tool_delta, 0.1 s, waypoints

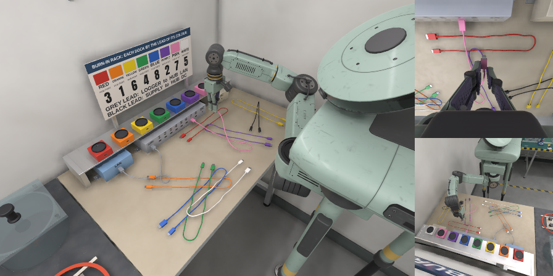R 28 616 895, 0 100 0, 65 0 76, 11. Base. Camera 1582, 0 67 74, 100 1 0

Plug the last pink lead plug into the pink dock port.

R547578501499501493495 B500500500
